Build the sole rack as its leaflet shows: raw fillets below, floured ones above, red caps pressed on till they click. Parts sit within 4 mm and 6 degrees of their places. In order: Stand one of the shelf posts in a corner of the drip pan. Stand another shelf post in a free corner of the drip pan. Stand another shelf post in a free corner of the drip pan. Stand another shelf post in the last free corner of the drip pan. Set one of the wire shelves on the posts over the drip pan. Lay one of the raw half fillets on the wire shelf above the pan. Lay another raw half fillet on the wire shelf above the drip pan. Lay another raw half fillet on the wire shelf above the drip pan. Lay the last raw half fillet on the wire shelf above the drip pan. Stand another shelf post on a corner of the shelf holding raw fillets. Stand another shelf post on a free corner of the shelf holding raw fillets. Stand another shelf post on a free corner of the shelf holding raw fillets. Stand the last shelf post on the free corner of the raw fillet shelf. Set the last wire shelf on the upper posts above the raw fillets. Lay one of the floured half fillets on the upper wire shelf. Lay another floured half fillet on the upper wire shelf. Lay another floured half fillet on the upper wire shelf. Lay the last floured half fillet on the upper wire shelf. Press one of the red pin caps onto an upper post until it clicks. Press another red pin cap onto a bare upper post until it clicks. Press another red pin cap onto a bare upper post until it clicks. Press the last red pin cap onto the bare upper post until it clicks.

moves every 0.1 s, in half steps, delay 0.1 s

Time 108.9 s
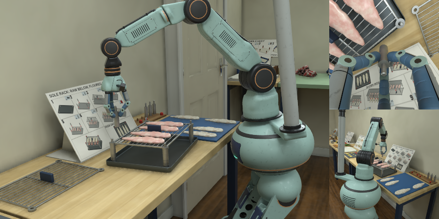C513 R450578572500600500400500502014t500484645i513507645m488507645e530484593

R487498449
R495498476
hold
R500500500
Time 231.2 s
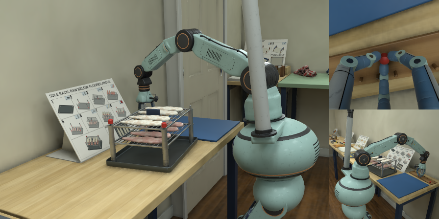C513 R472617706500600499403500476015t500485647i514508647m487508647e529513654

Rt500527482i467481472m533481471
Rt500526483m532481472
Rm532482473
Rt500525484
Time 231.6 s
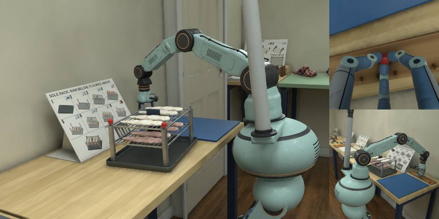C513 R472617706500600499403500476011t500487645i512508646m488507646e529513654

hold
hold
R500482500
R501460494
R503438464
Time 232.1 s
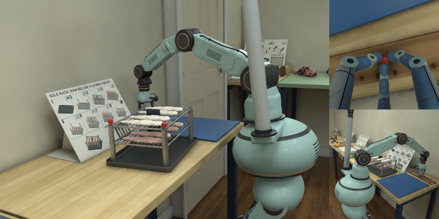C513 R472615706500600499403500476011t500487645i512508646m488507646e530512654

R503426433
R503422411
R505426400
R505428396
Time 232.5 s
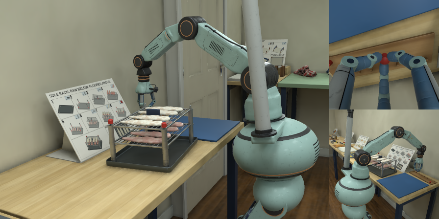C513 R472601694500600500403500476011t500487645i512508646m488507646e533497645

R505432396
R504434391
R505438389
R507442387
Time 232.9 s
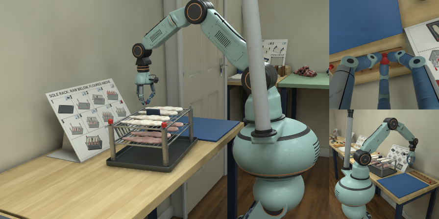C513 R473586671500600500403500476011t500487645i512508646m488507646e540482630

R505450386
R504460387i468480472
R505470393
R504482416
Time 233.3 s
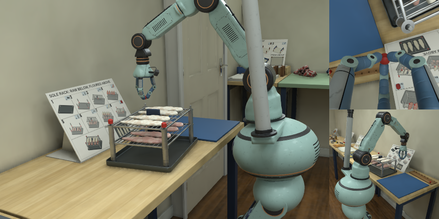C513 R474574646499600500403500477011t500487645i512507646m488507646e548472618

R502494446
R501500473
R499500491
hold
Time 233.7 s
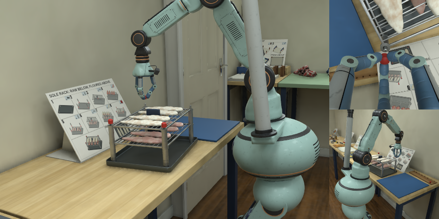C513 R475572633500600500403500476011t500487645i512507646m489507646e551469613

hold
R503512498503500505500
R506524494507500510500
R504524495506500508500
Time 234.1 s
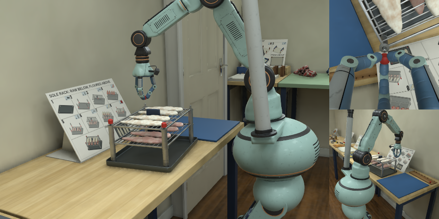C513 R475573633499600500403499476011t500487645i512507646m489507646e551469613

R502518499
R498518501
R500520500
R500522500
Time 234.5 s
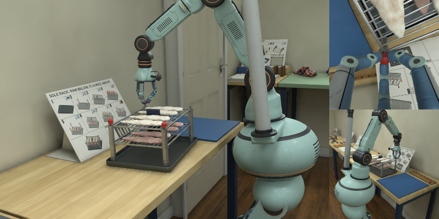C513 R476578632495600503403496476011t500487645i512507646m489507646e551469612

R500522500
R500522500
R500514500i469480474m532483474
R500502500i469481474m531481473
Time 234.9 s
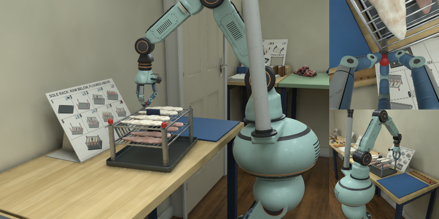C513 R475580632494600503403495476010t500487645i512507645m489507645e550469613

R500490500
R500488500
hold
hold
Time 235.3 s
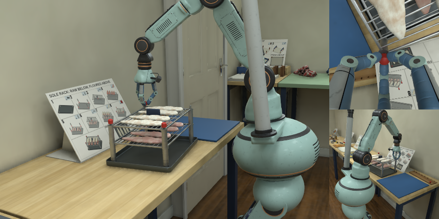C513 R475579632495600503403496476011t500487645i512507645m489506645e551469612

hold
R500502500
R500504500t500520488i474486482m525486482
R500504500t500507496i490495495m509495495
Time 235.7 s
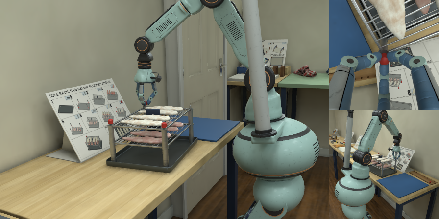C513 R475579632495600503403496476011t500487645i512507645m489506645e551469612

R502500499t500499500i501500500m499500500
Rt500497500i503501500m497501500
Rt500496500i504502500m496502500
Rt500492500i507504500m493505500
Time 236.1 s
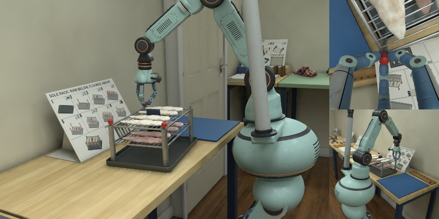C513 R476579632495600503403496476015t500484646i514508646m487507646e551469612

Ri506504501m493505501
Rt500495501i504503501m495503501
hold
hold
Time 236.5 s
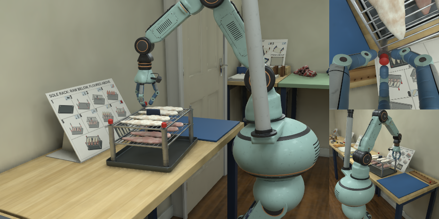C513 R476579632495600503403496476030t500477646i520511646m480512646e551469612

R500496500
R500472500
R501450509
R509458549500496500500
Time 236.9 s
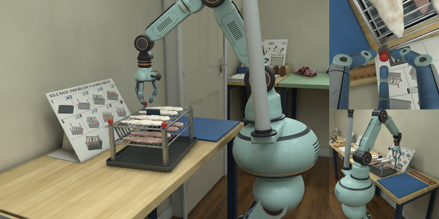C513 R475575632495600503403496476031t500476647i520512646m479512646e552469612

R515482594499494498500
R517506616499492498500
R518520620499492498500
R520528619501492497500
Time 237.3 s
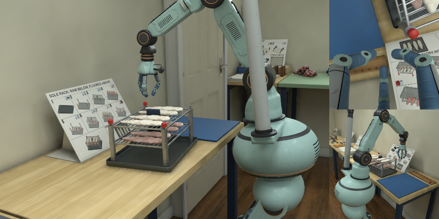C513 R479572652496600501404496472031t500476647i520512646m479512646e553469617

R520532616501492497500
R518538618502492499500
R517542616502492499500
R518546613502492499500
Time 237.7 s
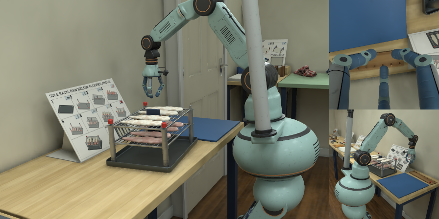C513 R483580678497600501406497466031t500476647i520512646m479512646e548476629

R518550613502492499500
R519552615501492497500
R518552613501492497500
R517556611502492499500
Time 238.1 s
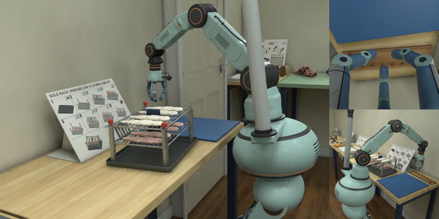C513 R487590703499600500408499460031t500476647i520512646m479512646e544487644

R516558610502492499500
R516556607502492499500
R513554599500492500500
R511542574500494500500
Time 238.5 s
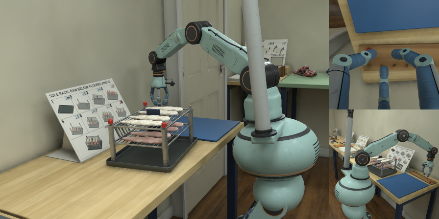C513 R491602726500600499411500454031t500476647i520512646m479512646e541505660

R509530549503496501500
R501512523503498501500
hold
R500502500
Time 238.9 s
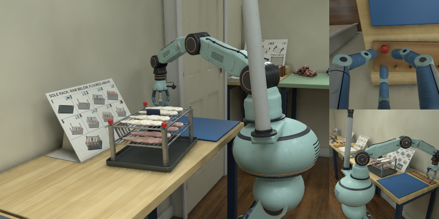C513 R493607735500600499412500452031t500476647i520512646m479512646e541518668

hold
R500502500
R499514498
R499528496
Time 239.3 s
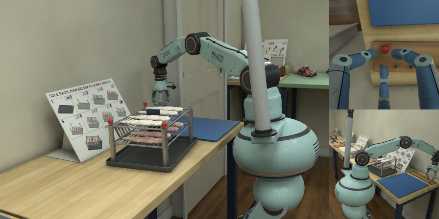C513 R493608735500600499412500452031t500476647i520512646m479512646e541518668

R501534497
R500532500t500501500
R500526500t500506498i493496497m507496497
R500522500t500503500i498499500m502499500
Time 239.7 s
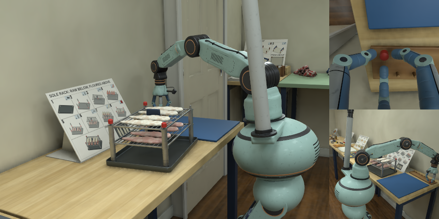C513 R493615735500600499412500452031t500476647i520512646m480512646e540521668

R500512500t500508497i490495496m509495496
R500504500t500499500i502501501m498501501
Rt500498501
Rt500502502i499499503m501500503
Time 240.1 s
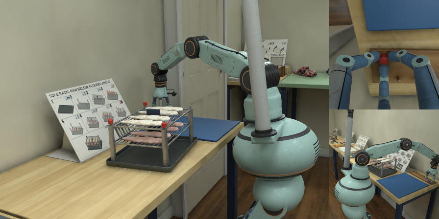C513 R493617735500600499412500452020t500481645i515509645m484509645e540522669

Rt500505499i496498499m504498499
Rt500515493i481489490m519489490
Rt500525485i469482476m531482477
Rt500526484i468482474m532482474
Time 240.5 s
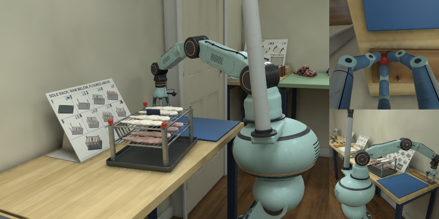C513 R493617735500600499412500452013t500485645i512507645m487507644e540522669

Ri470483476m530483476
hold
Ri471482476
hold
hold
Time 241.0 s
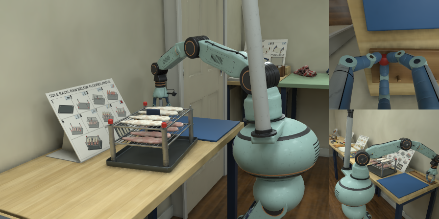C513 R493617735500600499412500452011t500486644i511507644m488507644e540522669

R500480500
R501460494
R509448463
R519444427
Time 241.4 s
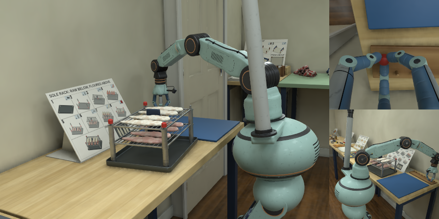C513 R493612733500600500412500452011t500486644i511507644m488507644e541519668

R524444402
R527448393
R529452392
R528456390
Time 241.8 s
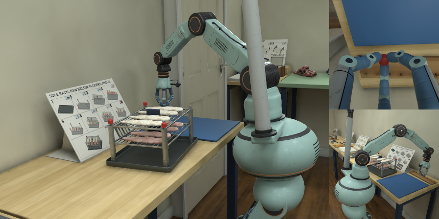C513 R498600713500600500412500452011t500486644i511507644m488507644e545496655

R527456388
R527456388
R529458389m529481476
R529460389
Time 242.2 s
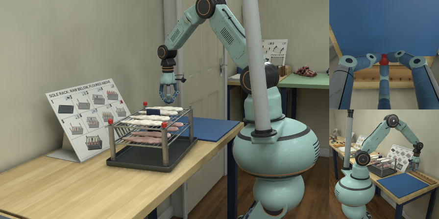C513 R504590689499600500412500452011t500486644i511507644m488507644e552478639

R528460387
R528462390
R528464390
R528468387
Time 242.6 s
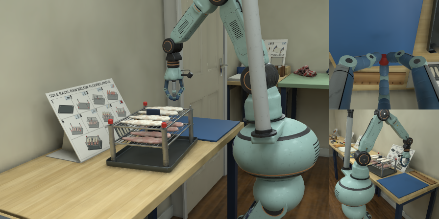C513 R510582665499600500412500452011t500486645i511507644m488507644e562466622

R528470387
R528472387
R529476385
R530480386
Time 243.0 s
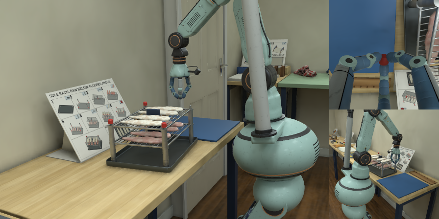C513 R516575641499600501412500452011t500486645i511507644m488507644e576460608

R528484390496500498500
R524488400
R518494423
R513498448
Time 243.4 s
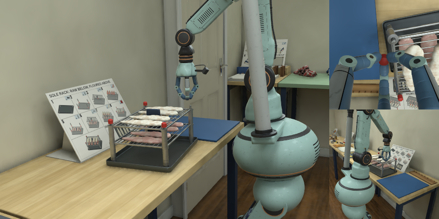C513 R522572618500600500412500452011t500486645i511507644m488507644e590458602

R505498475
hold
R499500498
hold
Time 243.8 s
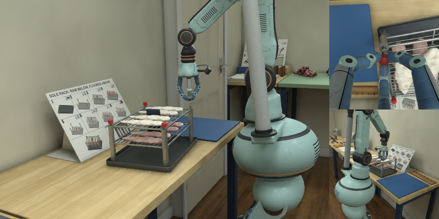C513 R523572613500600499412500452011t500486645i511507644m488507644e593457602

R500502500
R503514498502500499500
R504526495505500497500t500525484i472481477
R502526496
R502520499
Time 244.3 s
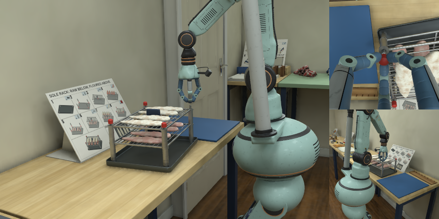C513 R524575612501600501412502452011t500486645i511507644m488507644e591458602

R500518500
R500518500
R500522500
R500522500m528481477
